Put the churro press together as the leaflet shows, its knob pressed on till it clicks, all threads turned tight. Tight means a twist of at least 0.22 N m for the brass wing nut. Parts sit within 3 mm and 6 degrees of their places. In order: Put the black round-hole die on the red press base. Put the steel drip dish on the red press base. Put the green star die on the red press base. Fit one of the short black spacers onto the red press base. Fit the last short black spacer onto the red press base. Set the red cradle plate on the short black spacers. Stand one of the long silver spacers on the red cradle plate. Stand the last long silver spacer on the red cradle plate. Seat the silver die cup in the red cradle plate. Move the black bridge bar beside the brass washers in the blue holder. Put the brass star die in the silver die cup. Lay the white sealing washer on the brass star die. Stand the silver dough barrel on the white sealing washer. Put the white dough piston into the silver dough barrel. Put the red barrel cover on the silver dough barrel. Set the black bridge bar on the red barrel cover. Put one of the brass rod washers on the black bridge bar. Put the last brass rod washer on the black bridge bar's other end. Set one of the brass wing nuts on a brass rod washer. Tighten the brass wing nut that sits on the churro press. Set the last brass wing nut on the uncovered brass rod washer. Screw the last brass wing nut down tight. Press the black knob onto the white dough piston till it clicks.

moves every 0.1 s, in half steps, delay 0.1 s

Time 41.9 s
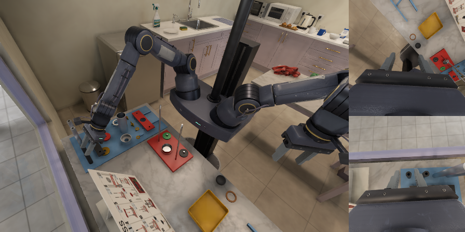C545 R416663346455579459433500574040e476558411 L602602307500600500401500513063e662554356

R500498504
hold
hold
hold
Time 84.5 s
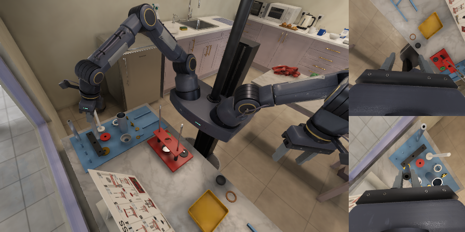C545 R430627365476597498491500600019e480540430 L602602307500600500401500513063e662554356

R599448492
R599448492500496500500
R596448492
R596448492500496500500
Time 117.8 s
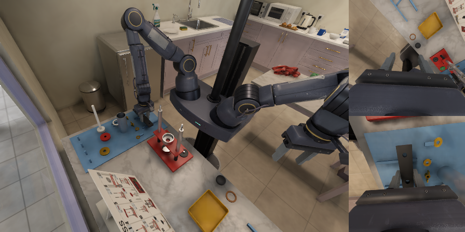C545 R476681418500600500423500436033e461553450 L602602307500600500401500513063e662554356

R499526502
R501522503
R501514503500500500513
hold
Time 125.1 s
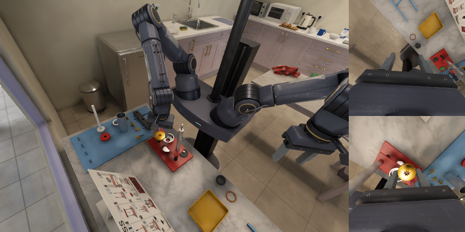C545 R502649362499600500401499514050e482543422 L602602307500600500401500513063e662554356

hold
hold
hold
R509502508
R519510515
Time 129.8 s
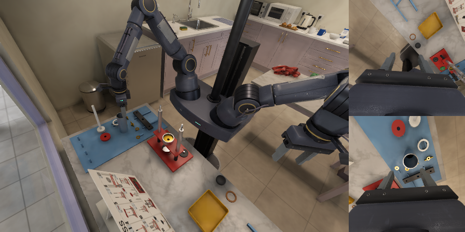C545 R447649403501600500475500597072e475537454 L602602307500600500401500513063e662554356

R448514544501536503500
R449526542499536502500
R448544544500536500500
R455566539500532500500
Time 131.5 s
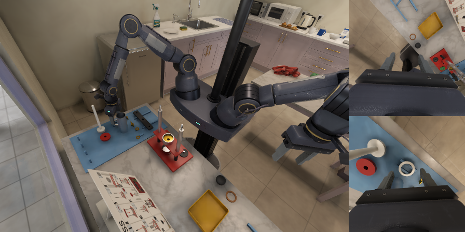C545 R431682416500600500514500599072e459558448 L602602307500600500401500513063e662554356

R501526503
R499522502
R499514502
hold
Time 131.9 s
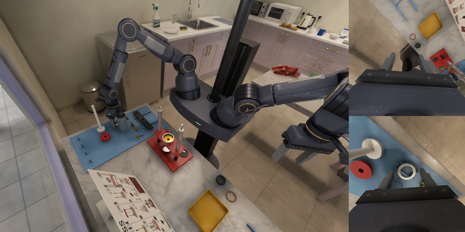C545 R431687416500600500514500599072e457561446 L602602307500600500401500513063e662554356

hold
R502500501500500500476
hold
hold
hold
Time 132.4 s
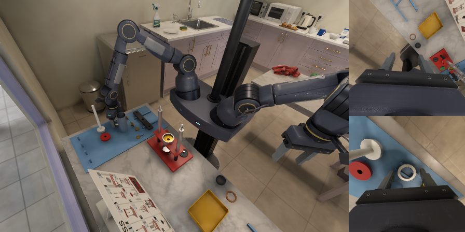C545 R431688416500600500514500599065e457561446 L602602307500600500401500513063e662554356

hold
hold
R502496501
R501486503
R501470503
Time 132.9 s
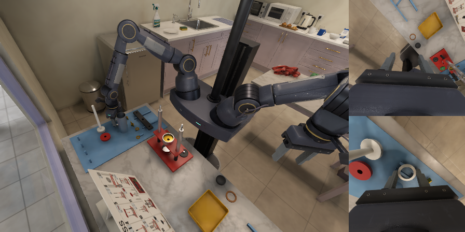C545 R431687416500600500514500599050e457560446 L602602307500600500401500513063e662554356

R502442501
R502418501
R501402503
R503394499
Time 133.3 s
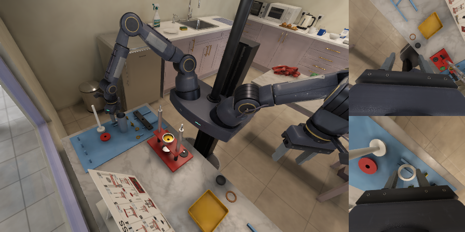C545 R431674416500600500514500599050e464550451 L602602307500600500401500513063e662554356

R510398490
R524410477e542456519
R544434458
R563460441
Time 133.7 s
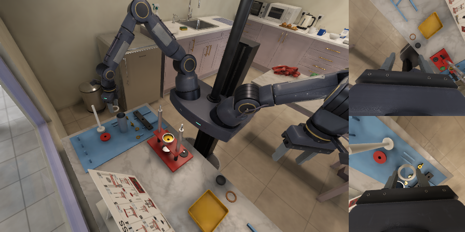C545 R435653412500600500514500599050e473540455 L602602307500600500401500513063e662554356

R577476429
R579484425
R578488427
R577488429
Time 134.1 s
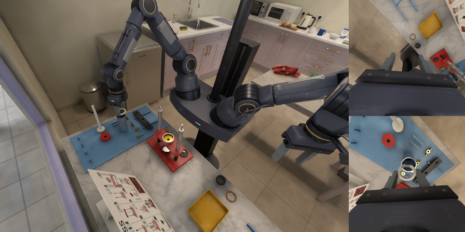C545 R450648397500600500514500599050e478536446 L602602307500600500401500513063e662554356

R578488427
R579486425
R578486427e517500454
R579486425
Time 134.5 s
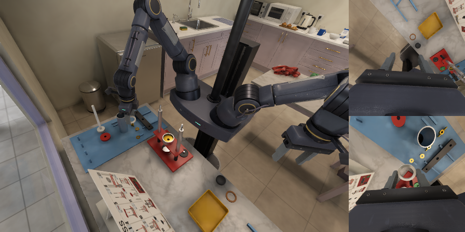C545 R467646380500600500514500599050e483535436 L602602307500600500401500513063e662554356

R576486426
R580486428
R584488437
R589490449
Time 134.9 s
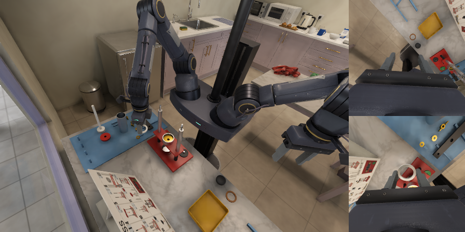C545 R484643364500600501514499599050e489536424 L602602307500600500401500513063e662554356

R591492469
R587494489
R565496502
R538498505
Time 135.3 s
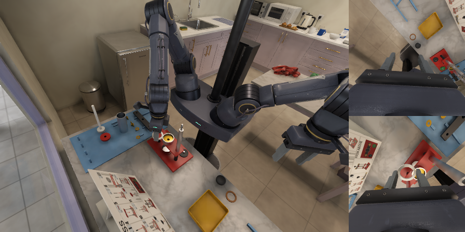C545 R503642358500600500514500599050e497535419 L602602307500600500401500513063e662554356

R516500504
R505500503
hold
hold
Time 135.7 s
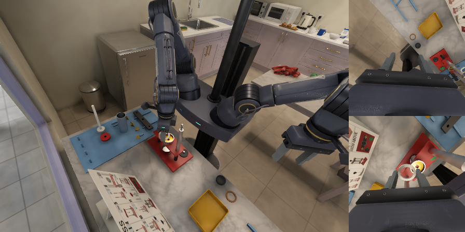C545 R506642358500600500514500599050e497534419 L602602307500600500401500513063e662554356

R503508511
R508520518
R516536529e497506496
R521548537
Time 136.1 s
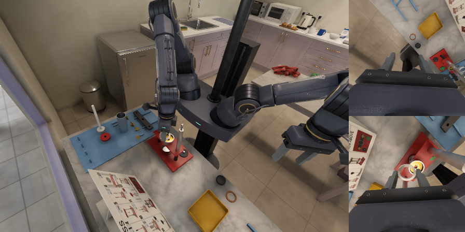C545 R508646361500600500514500599050e497535419 L602602307500600500401500513063e662554356

R521550540
R519544536
R512534523
R505526512
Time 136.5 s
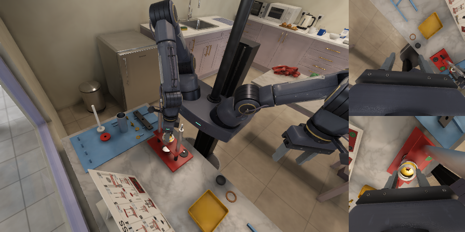C545 R512656368500600500514500599050e499536415 L602602307500600500401500513063e662554356

R501514503
R501508503
hold
hold
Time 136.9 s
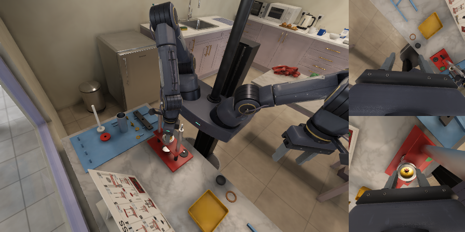C545 R512659368500600500514500599050e499537414 L602602307500600500401500513063e662554356

hold
R499500502500500500514
hold
hold
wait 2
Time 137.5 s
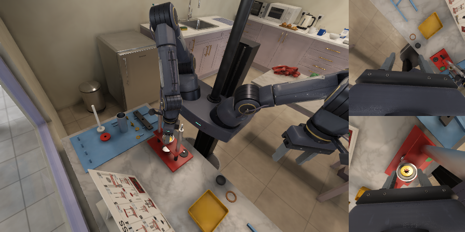C545 R512659368500600500514500599064e499538414 L602602307500600500401500513063e662554356

hold
R501492503
R501480503
R497466496500500500508
R492452486
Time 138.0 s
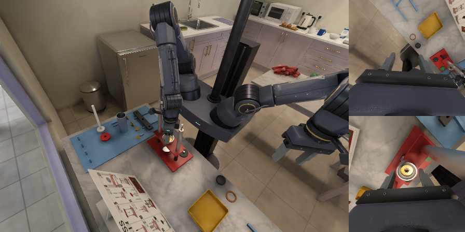C545 R512656368500600501514500599064e499536416 L602602307500600500401500513063e662554356

R486434476
R482420467
R473414466
R463418477
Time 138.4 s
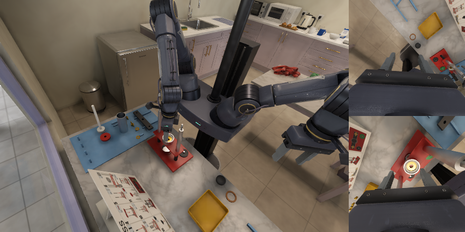C545 R508641362500600500514500599072e498532422 L602602307500600500401500513063e662554356

R448436498e479490537
R434462520
R424492542
R420512556
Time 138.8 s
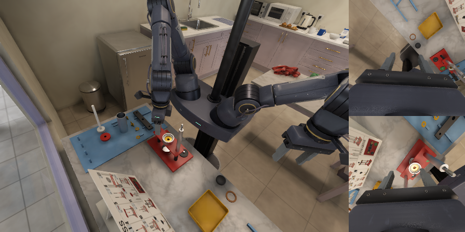C545 R496630362500600500514500599072e493531431 L602602307500600500401500513063e662554356

R418524564
R420528565
R422530564
R422528564
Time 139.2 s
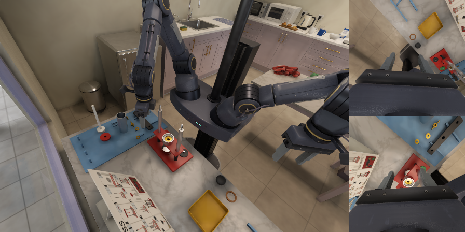C545 R479635375500600500514500599072e488531439 L602602307500600500401500513063e662554356

R421530566
R422528564
R422528564
R421530566e468516532
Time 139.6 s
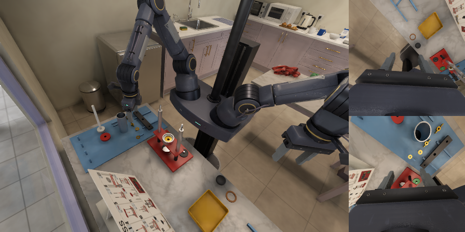C545 R462642389500600500514500599072e483533445 L602602307500600500401500513063e662554356

R426532562
R435534555
R451530541
R472526525
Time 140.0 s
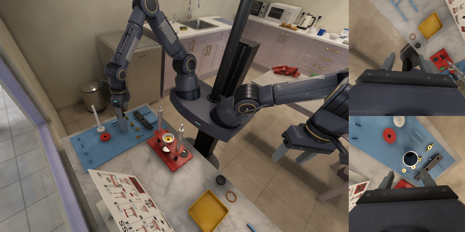C545 R447649401500600501514499599072e476537450 L602602307500600500401500513063e662554356

R489518512
hold
hold
hold
